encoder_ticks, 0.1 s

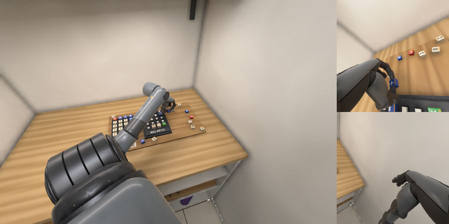R joints 95 68 -53 136 85 -98 89, 450 -54 408, 0 1 -100, 100 -1 0, 96, tips 17 -13 122, 29 106 123, 6 107 125, -18 107 121. L joints 0 34 23 102 38 -76 -8, 504 537 63, -1 1 -100, -100 -9 1, 6, tips 17 -30 107, 25 -61 109, 6 -45 64, -13 -41 57. Torso joints 665. Base. Head 50 42. Camera 104 64 607, 48 57 -67, 76 -65 0
3128,2821,1445,3591,3019,932,3058,96,17,-13,122,29,106,123,6,107,125,-18,107,121,2050,2432,2309,3205,2476,1183,1961,6,17,-30,107,25,-61,109,6,-45,64,-13,-41,57,665,0,0,2048,2614,2524

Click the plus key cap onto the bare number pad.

3128,2821,1444,3590,3018,933,3057,96,17,-13,122,29,106,124,6,107,125,-18,107,121,1992,2456,2374,3219,2648,1145,1760,0,20,-47,99,24,-45,99,6,-45,64,-13,-42,57,665,0,0,2048,2613,2524
